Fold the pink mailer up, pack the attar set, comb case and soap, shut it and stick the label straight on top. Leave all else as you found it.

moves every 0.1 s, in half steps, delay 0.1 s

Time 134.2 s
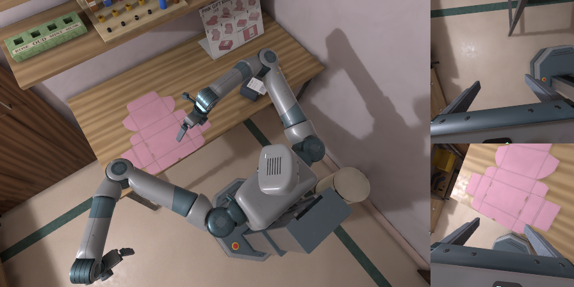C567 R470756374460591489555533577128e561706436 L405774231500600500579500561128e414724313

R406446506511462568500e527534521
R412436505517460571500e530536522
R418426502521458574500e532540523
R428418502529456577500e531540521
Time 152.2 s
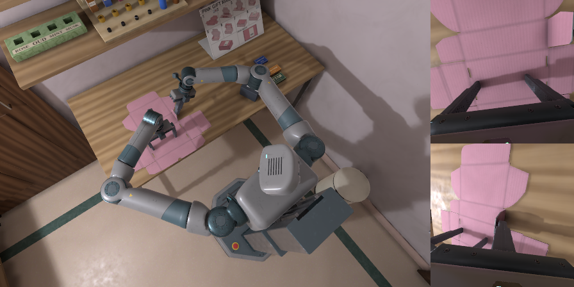C567 R450789418467591477576540550000e558734438 L436799378500600501583500556128e408735298

R449530466
R458536471
R467538476
R477534484
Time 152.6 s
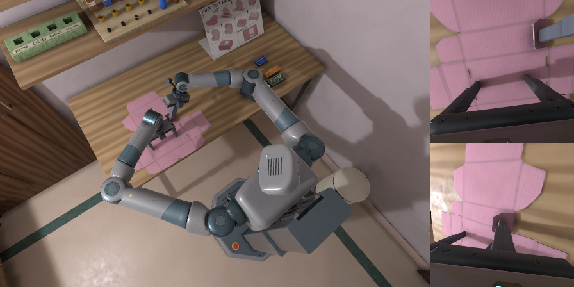C567 R443794413467592478576540551000e550736434 L436799378500600501583500556128e408735298

R486528489
hold
R497504499
R504478505503500497500
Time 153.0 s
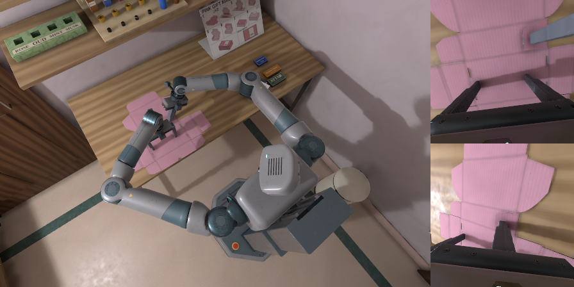C567 R441797412467592478576540551000e548738432 L436799378500600501583500556128e408735298

R515446509505500491500
R534412507509500487500
R555396499512500483500
R583416480515500480500
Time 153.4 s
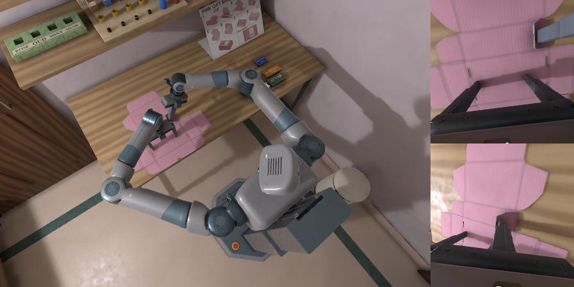C567 R443789412471594481578535552000e547733432 L436799378500600500583500556128e408735298

R608450462514500478500
R623484446513500476500
R630504439513500476500
R634514432513500476500e541468519
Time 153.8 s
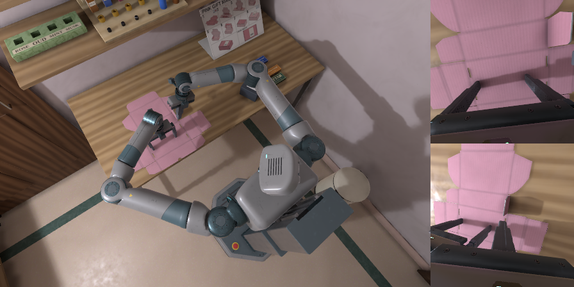C567 R458781407481597488581523554000e553723435 L436799378500600501583500556128e408735298

R635520430513500476500e535470515
R635524430513500476500e529472511
R631532431512500477500
R616554441511500480500
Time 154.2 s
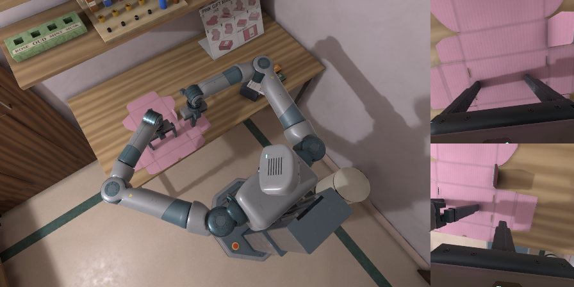C567 R478784396492600496583509555000e559718437 L436799378500600501583500556128e408735298

R593576453508498483500
R562588467
R536582482
R516558491499500498500
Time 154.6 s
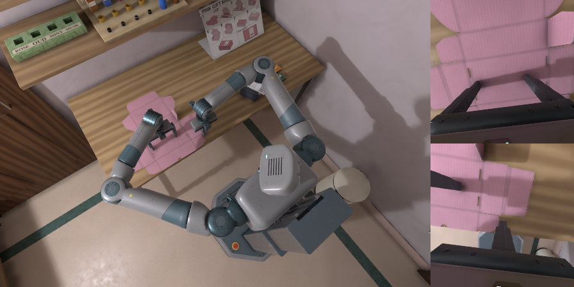C567 R492794389499600500583500556000e560720438 L436799378500600501583500556128e408735298

hold
hold
hold
hold
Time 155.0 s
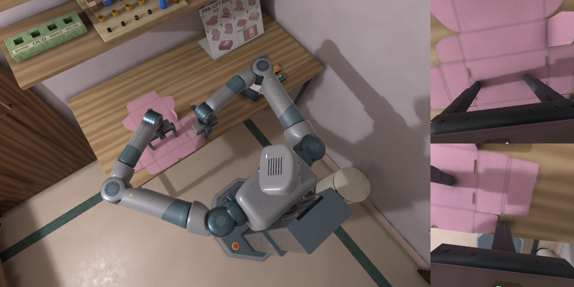C567 R493800388500600500583500555000e560724439 L436799378500600501583500556128e408735298

R498504496
R495506494
R491506491
R489504490500500500500
R490504492
R493502494
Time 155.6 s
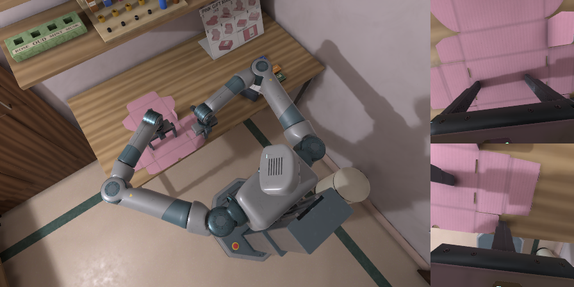C567 R492800387500600500583500555000e559724438 L436799378500600501583500556128e408735298

R494498496
R494494496
R494486496492500512500
R493478494484500523500
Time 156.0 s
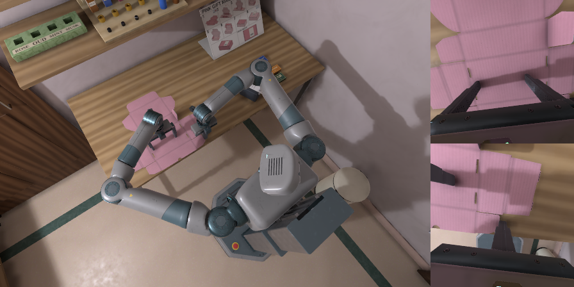C567 R492800387501600501583499555000e558724438 L436799378500600500583500556128e408735298

R490474493480500529500
R490476493480500529500
R488478492482500528500
R487480491482500528500
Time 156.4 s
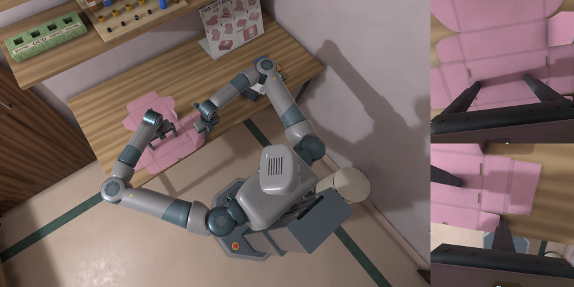C567 R492797387490599493583512555000e566726441 L436799378500600500583500556128e408735298

R478478486477500532500e563530522
R469472479475500536500
R455472468478500530500
R441474461
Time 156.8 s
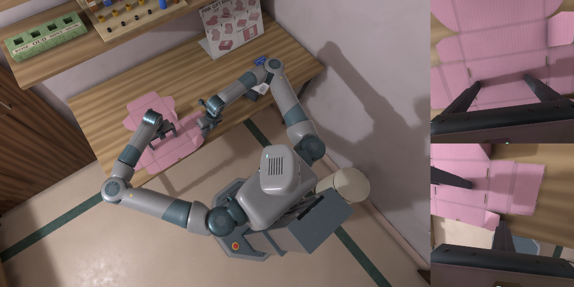C567 R490793385475595484580530553000e576730445 L436799378500600501583500556128e408735298

R434482456493500510500
R436486456
R440496459
R442506460
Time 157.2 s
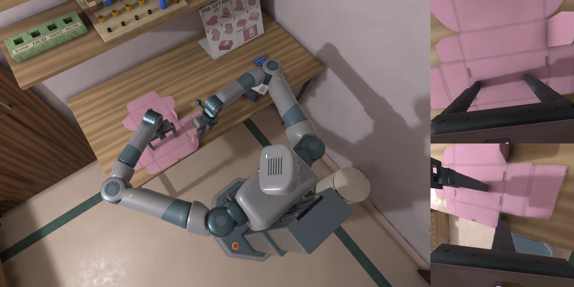C567 R481790379467592478577539551000e571731444 L436799378500600501583500556128e408735298

R446520463
R449530466
R458536471
R468538477
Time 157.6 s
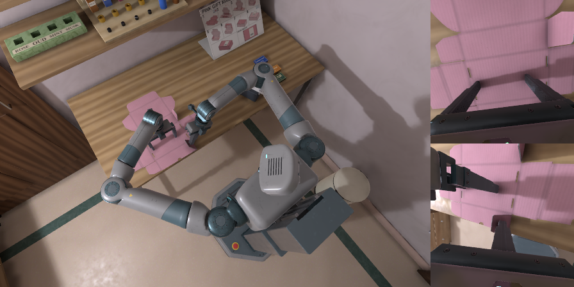C567 R472792374467592478577540551000e562733440 L436799378500600501583500556128e408735298

R477534484
R485528491
R493520494
R497508499500500500500
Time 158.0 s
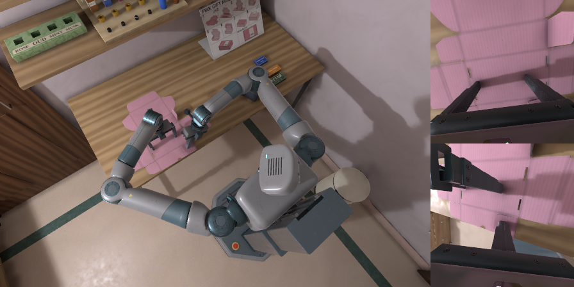C567 R468797371467592478577540551000e557736438 L436799378500600501583500556128e408735298

R503484503505500491500
R513456509513500481500e470432483
R522426514520500471500
R524406520524500465538 L502522499
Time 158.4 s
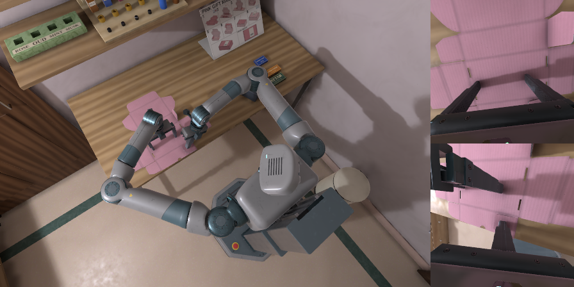C567 R468796371470593480578536551000e555734437 L436799378500600501583500556128e408735298

R507406525526500462500 L499494498
R482418528526500462540 L490464498500500500480
R447446533522500466540 L463436495
R420474532517500475540 L431418494502500499466
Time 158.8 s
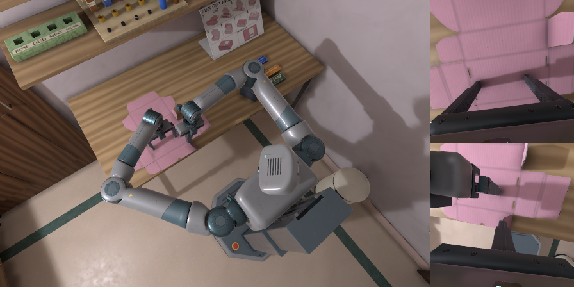C567 R470783375488599492583514555000e546717430 L435799378500600500583500556110e408735298

R401504534512500483540 L401430490
R390530534507500492540 L379456491500500500466
R397558534504500498540 L366478491
R414578528503500501540 L360488491500500500466e497488484
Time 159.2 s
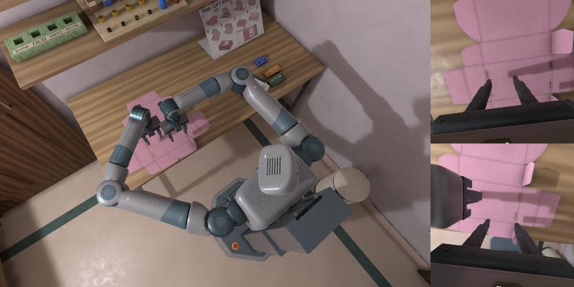C567 R456780380501600499583500555080e532714418 L422788378500600500583499556046e407730294

R445584519502500504532 L357492490e499490492
R470580511 L361498489501500502486
R489556505 L374524489
R497532503501500502500 L397554492
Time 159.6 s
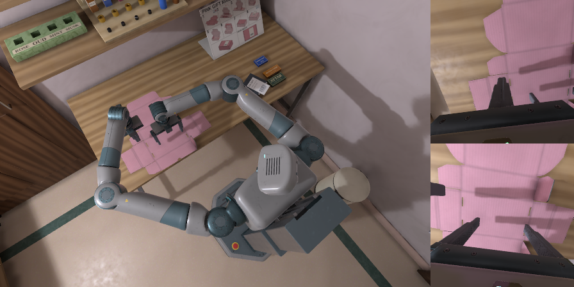C567 R445792384501600500583499555128e525722412 L401787376501600500583499556000e407729292

L431574494
R502504499 L463576495
L486554498
L497530499
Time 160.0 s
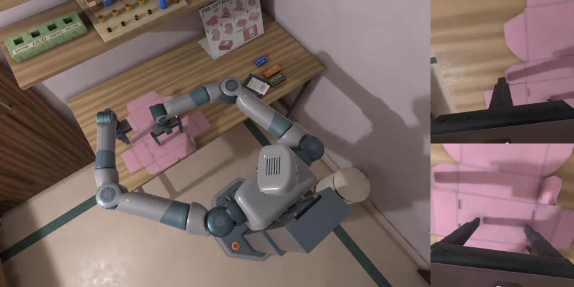C567 R444796384501600500583499555128e525724412 L387796376501600500583499556000e406733292

hold
hold
hold
hold
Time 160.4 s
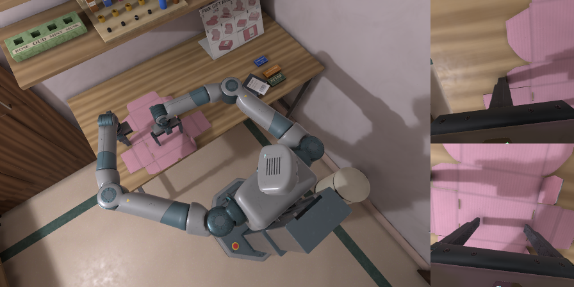C567 R444796384501600500583500555128e525724412 L386800375500600501583500556000e406734292

hold
R500510500
R499522498501500502500
R499534498 L506502504
R500536500 L508502507498500501500
R503528501 L511502510
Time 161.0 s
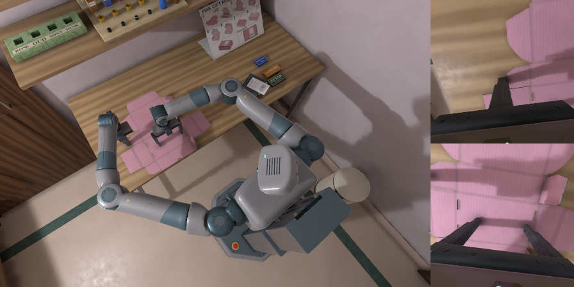C567 R444799384500600500583500555127e524726412 L386800375500600500583500556000e406734292

L511502510
R503528501 L508500507
L507498506
L507496506
